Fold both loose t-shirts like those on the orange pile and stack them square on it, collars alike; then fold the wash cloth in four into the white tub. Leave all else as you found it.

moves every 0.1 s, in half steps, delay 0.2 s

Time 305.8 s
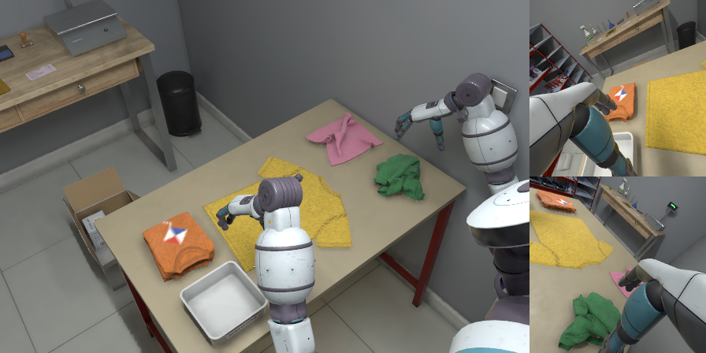C545 R616772560500600499412501547119t521487652i530630654m506630655e682803495 L477767468499600500588500452119t521514652i530370654m506370654e509788369

hold
R490500497t500503501i500497501m500496500e511494502 L497502498t500497501i500503501m500504500
R475502492500498500500t500507501i500493501m500493500e527484505 L491502495t500493501i500507501m500507500e486492485
R459502487t500510501i500490501m500490500e538474511 L483504493t500490501i500510501m500510500e479486476
R449504484500498500500t500511500i500490500m500489500e539470513 L480504491500502500500t500489500i500510500m500511500e477486472
R441504482502496501500t500510500i500490500m500489500e541462517 L478506487t500490500i500510500m500511500e480488472
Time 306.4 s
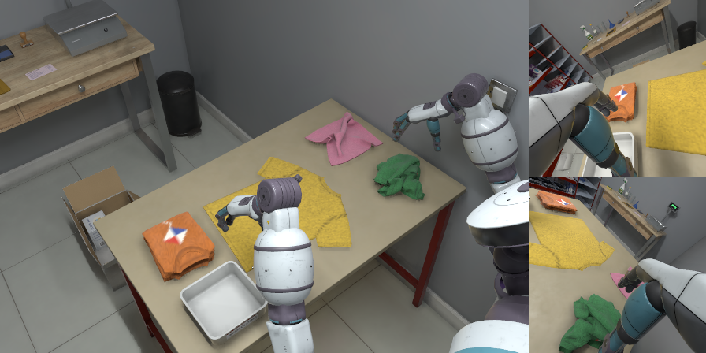C545 R611772559501600499411501546109t521494653i530622655m506623654e687800497 L476767468499600500588501452108t522507653i530378655m506377654e507786367

R500500500499500502500t500510500i500490500m500489500 L509498505500500500500t500490500i500510500m500511500e505504508
Rt500511500i500489500m500489500 Lt500489500i500511500m500511500
Rt500511500i500490500m500489500 Lt500489500i500510500m500511500
Rt500512500i500490500m500489500 Lt500488500i500510500m500511500
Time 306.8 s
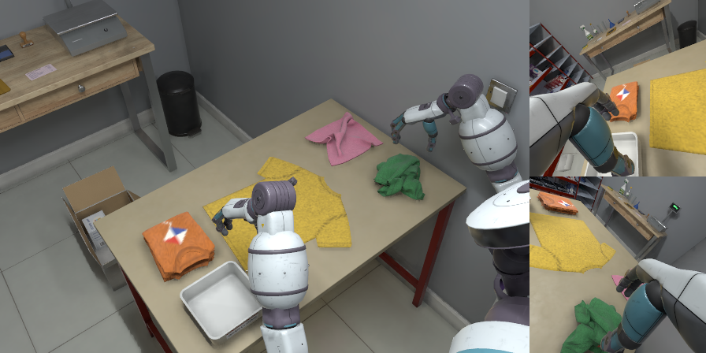C545 R610772558500600499411501546083t522506653i530609655m506609654e687800497 L476768468499600500588500452082t522494653i530391655m506391654e506786367

Rt500511500i500489500m500489500 Lt500489500i500511500m500511500
Rt500510500i500489500m500489500 Lt500490500i500511500m500511500
Rt500509500i500489500m500489500 Lt500491500i500511500m500511500
Rt500509500i500495500m500495500 Lt500491500i500505500m500505500
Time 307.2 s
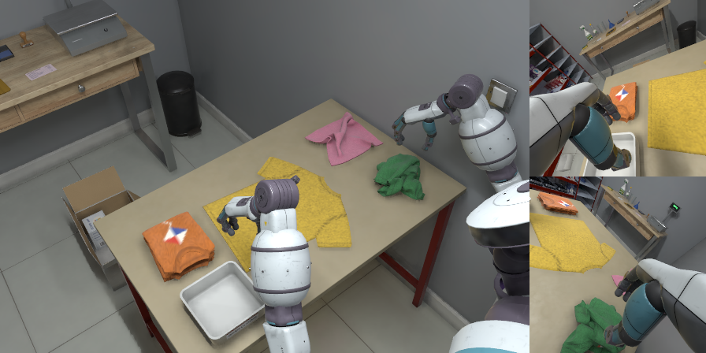C545 R610772559500600499411501546055t521520653i530595655m506595655e687800497 L475768468499600499588500452055t522480653i530405655m506405654e506786367

Rt500502500i500495500m500495500 Lt500498500i500505500m500504500
Rt500502500m500498500 Lt500498500m500502500
Rm500499500 Lm500501500
Rt500499500m500499500 Lt500501500 B501501500
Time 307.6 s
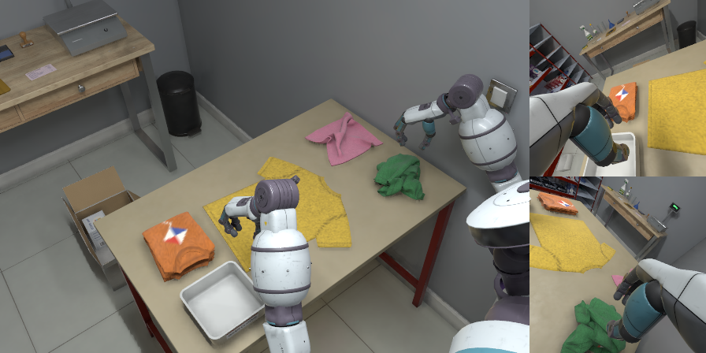C545 R610772559500600499411501546042t521526653i530588655m506588655e687800497 L475768468499600499588500452042t522474653i530412655m506411654e506786367

Rt500502500 Lt500498500m500501500 B506506500
Lm500501500 B513514500
B521523500
B526529500
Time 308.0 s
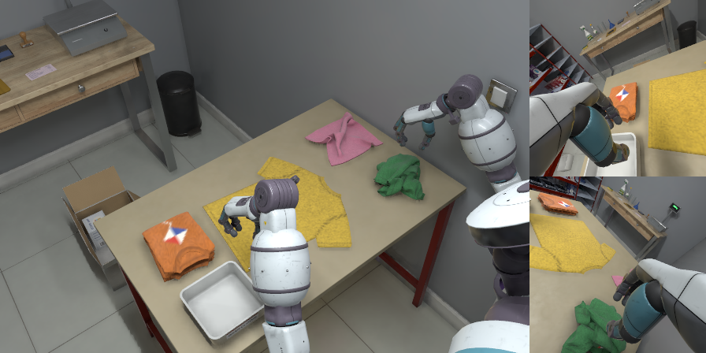C545 R608772558500600498411500546040t521527653i530587655m506587654e684800496 L473767467499600499588501452040t522473653i530413655m506412654e503786366

B528531500
R498500499 B526529500
B522523500
B514515500
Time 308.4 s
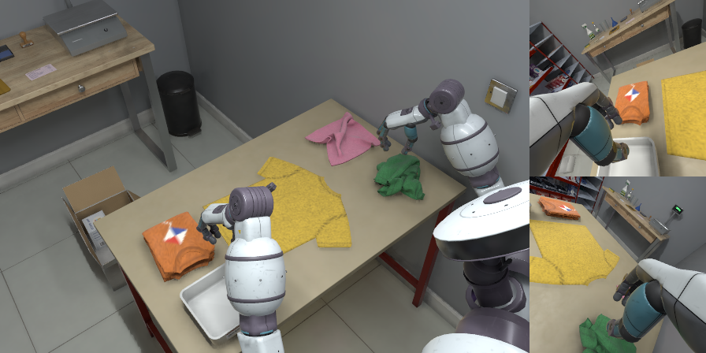C545 R589772551501600499411501546039t522528653i530587655m506587654e668800490 L454768460500600500588500452039t522472653i530413655m506413654e488786360

B506506498
B505503490
B510507475
B519513457
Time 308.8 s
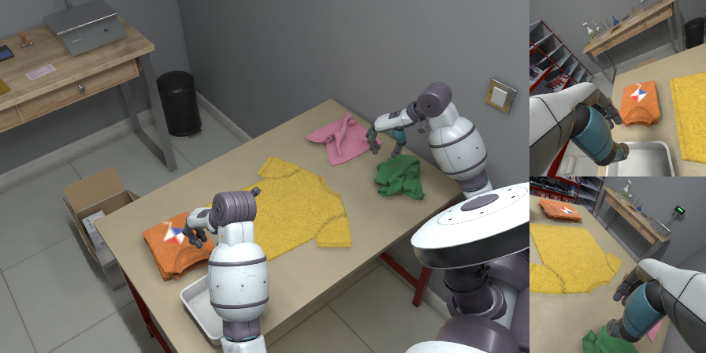C545 R589772551500600499412501548039t522528653i530587655m506587654e664800488 L453767462499600500587500451039t522472653i530413655m506413654e482786359

B526518443
B531521434
B533523429
B533522429
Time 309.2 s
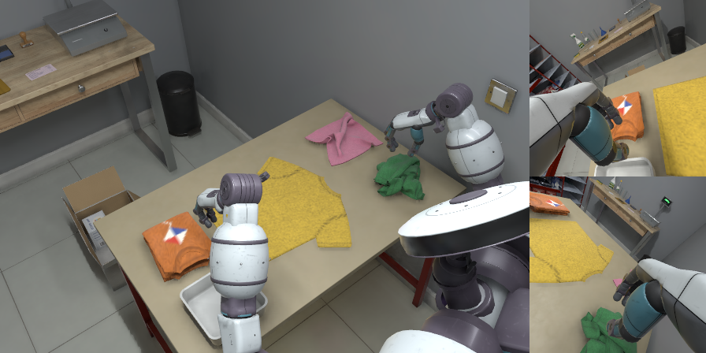C545 R607772551500600499421501562039t522528653i530587655m506587655e671800478 L458768486499600500577500437039t522472653i530413655m506413654e472786378

B530520435
B524517446
B518512460
B510507477
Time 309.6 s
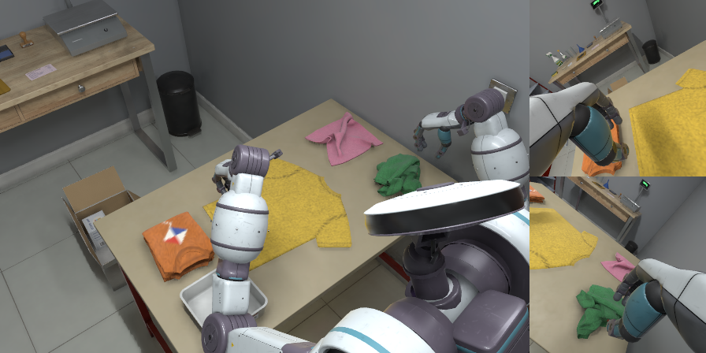C545 R625772549500600499432501574039t522528653i530587655m506587654e677800464 L468768509499600499566500425039t522472653i530413655m506413654e463786403

hold
hold
hold
hold
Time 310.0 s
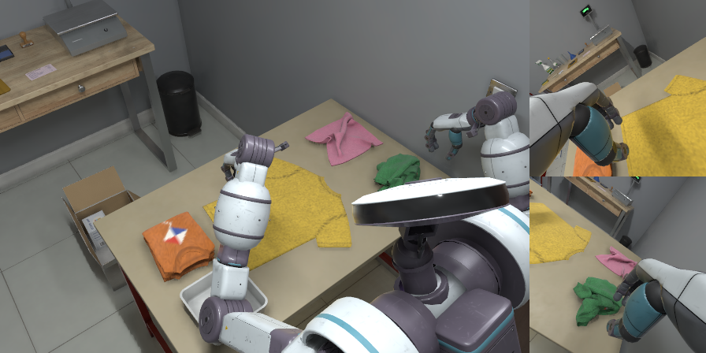C545 R630772547500600499436501576039t522528653i530587655m506587654e678800461 L471768514499600499563500422039t522472653i530413655m506413654e462786409

hold
hold
Le476482493
Le449462484
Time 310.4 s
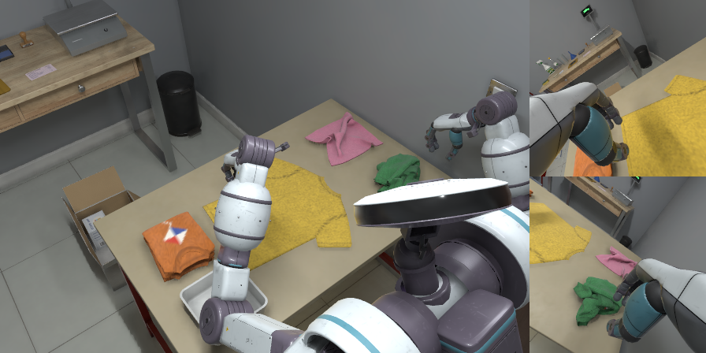C545 R630772547500600499435501576039t522528653i530587655m506587654e678800461 L471768514499600500563500422039t522472653i530413655m506413654e462786409

L498496499e436448479
Le438446480
Le439442481
Le442440480
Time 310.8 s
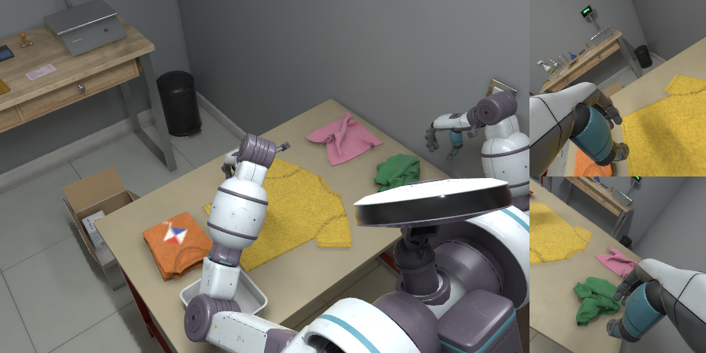C545 R630772547500600499436501576039t522528653i530587655m506587654e678800461 L471767514498600500563501422039t522472653i530413655m506413654e450777405

Le455448483
hold
hold
hold
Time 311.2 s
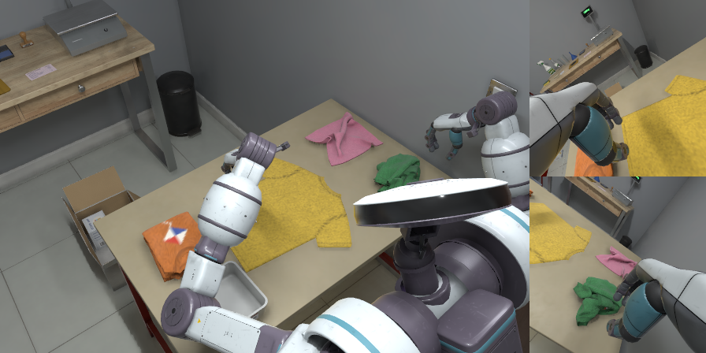C545 R630772547500600499436501576039t522528653i530587655m506587654e678800461 L471768514498600499563501422039t522472653i530413655m506413654e442767402

hold
hold
R478500501e516488500 L494504503
R457502502500498500500e534472501 L486508508
R441502505e549454503 L481512512500502500500
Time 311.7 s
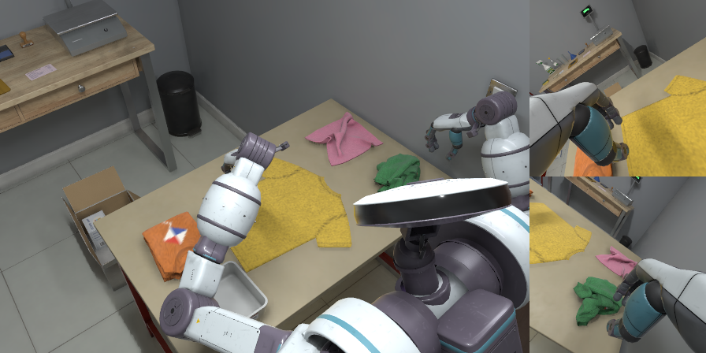C545 R630772547500600499436501576039t522528653i530587655m506587654e679799461 L471768514499600500563500422039t522472653i530413655m506413654e442768402

R434504505e538460511 L479512513
R427504506502498501500 L477514515501502498500
R422506507 L476516516501502498500
R418506510502496501500 L474516517
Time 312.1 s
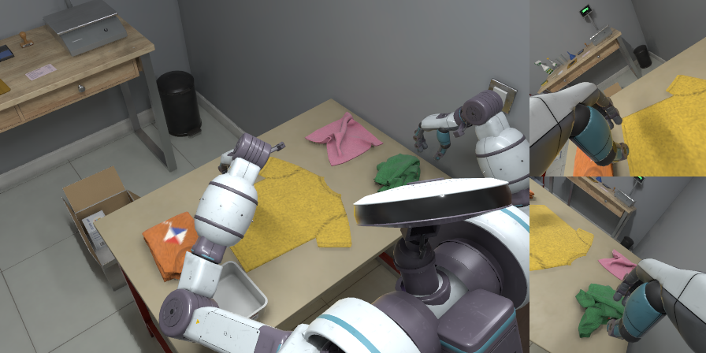C545 R618773548501600498435502576039t522528653i530587655m506587654e686791464 L467770516499600499562500422039t522472653i530413655m506413654e441768402

R412510511 L474518517502504501500
R411510513501498503500 L473520514e494498490
R410510515501498503500 L475520515501504498500e493498491
R412512516501496503500 L475520515
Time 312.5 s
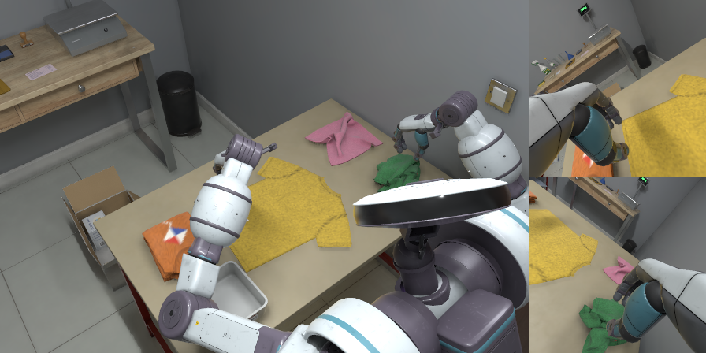C545 R598775551501600499433502574039t522528653i530587655m506587654e683787472 L461774520499600500560500420039t522472653i530413655m506413654e441768401

R413514518e459498543 L475524515501502498500
R414512519503498502500e452500542 L475520518502502501500
R415514522503498502500e449502540 L476522516502504501500
R415512522502496501500e444504539 L477522515
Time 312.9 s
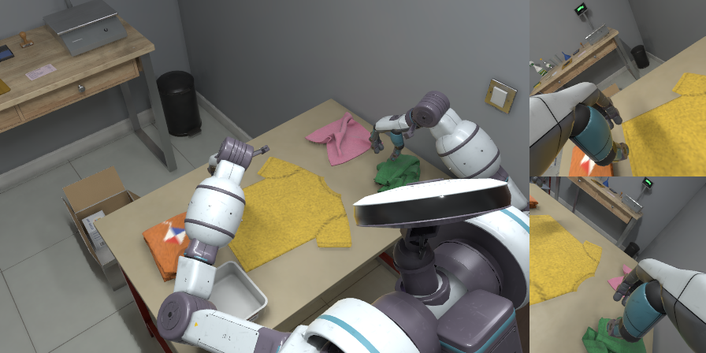C545 R583777554501600499432502573039t522528653i530587655m506587654e675786482 L457778523500600499559499419039t522472653i530413655m506413654e440768400

R416514525501496503500 L479522513503502499500
R417514527501496503500 L479524513501502498500
R416516529502496501500 L480524514500502500500
R415516531502494501500 L479522516502502501500
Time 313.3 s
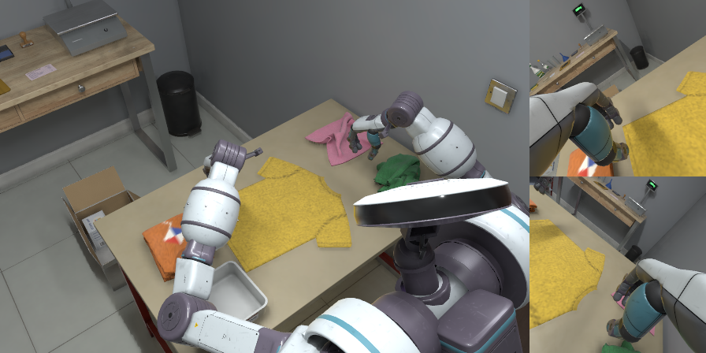C545 R565780559501600499430501572039t522528653i530587655m506587654e663786491 L452782527500600500557500418039t522472653i530413655m506413654e441769400

R412518534501494503500 L480522514502504501500
R411518536501494503500 L479522513
R410520538502494501500 L480522514
R410522538502494501500 L481524512500502500500
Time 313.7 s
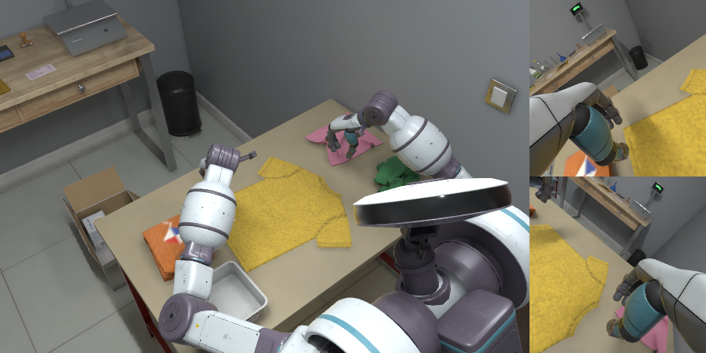C545 R545784567501600499427501568039t522528653i530587655m506587654e647786498 L447788530500600500555500417039t522472653i530413655m506413654e441769400

R410524538502494501500 L483524513
R412524539503494502500 L481522512502502501500
R414524540502494504500 L483524513503502499500
R417528542 L483526513
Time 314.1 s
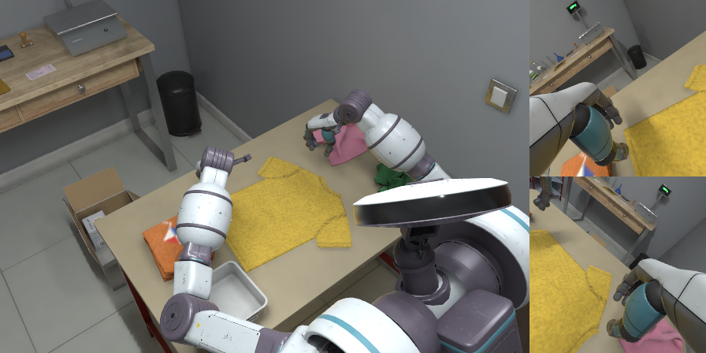C545 R529788574501600499425502566039t522528653i530587655m506587654e631786503 L444792533500600499555499416039t522472653i530413655m506413654e442770401

R420530541502496501500 L483526513500504500500
R423534540502494501500 L484528511
R426534540502494501500 L484530511502502501500
R433536539502494501500 L487534511502502501500e503504499
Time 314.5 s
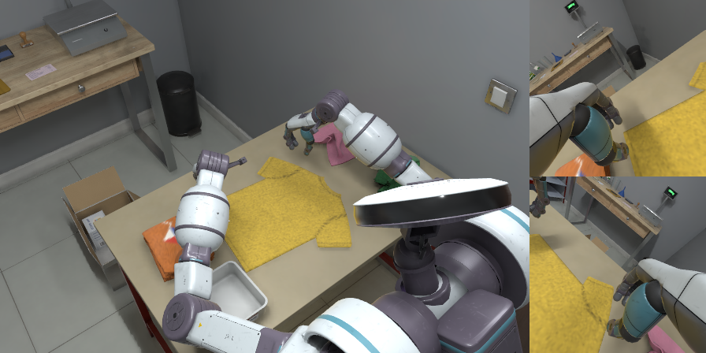C545 R513794582501600499422501563039t522528653i530587655m506587654e615784506 L441797535500600499553499415039t522472653i530413655m506413654e443771401

R439536536502494501500 L487534511
R449538535503496502500 L488534512500502500500
R457542530503496502500 L491536511
R465546528 L494538510
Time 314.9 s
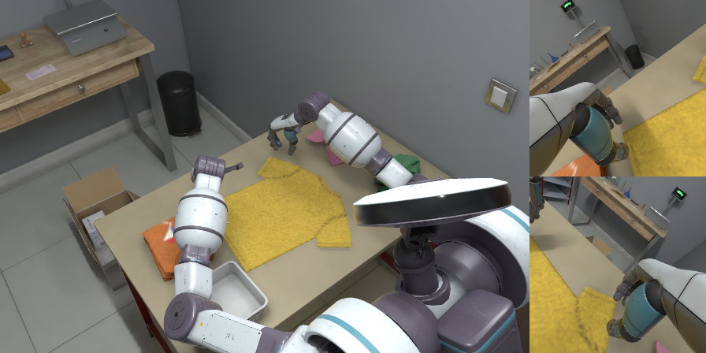C545 R499801590501600499420501559039t522528653i530587655m506587654e602781507 L438804538500600500552500414039t522472653i530413655m506413654e444772402

R471550522 L495540509
R477552519 L494540506
R482548515 L494536506
R489530510 L498522503
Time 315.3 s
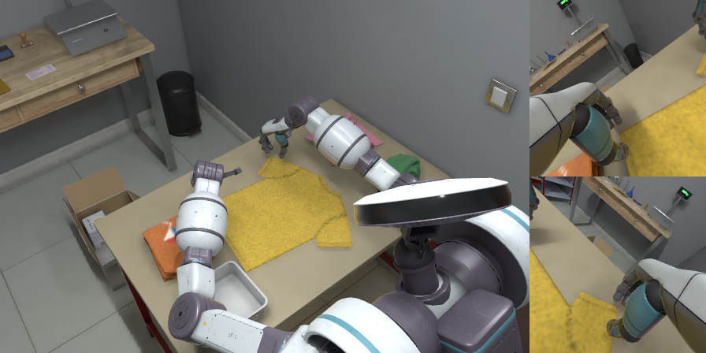C545 R493811596500600500419501558039t522528653i530587655m506587654e595781507 L436812540500600499551499414039t522472653i530413655m506413654e447774403

hold
R500500500
hold
hold
